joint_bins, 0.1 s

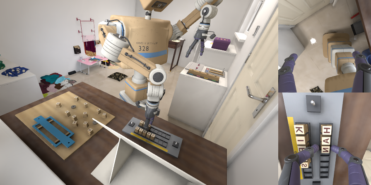R joints 91 20 -114 73 -64 8 25, 452 -224 775, -1 4 -100, -49 87 4, 27, tips 0 -22 146, 0 22 147. L joints 148 27 -111 118 -72 47 -91, 308 202 1089, 0 0 -100, 0 -100 0, 126, tips 0 75 146, 0 -74 147. Torso joints 462. Base. Camera 802 -574 1292, -68 50 -54, 54 84 10

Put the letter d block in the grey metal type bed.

130 127 128 132 124 124 133 78 128 128 128 128 127 128 128 128 128 128 128 128 128 255 128 128 128 128 128 128 128 128 128 128
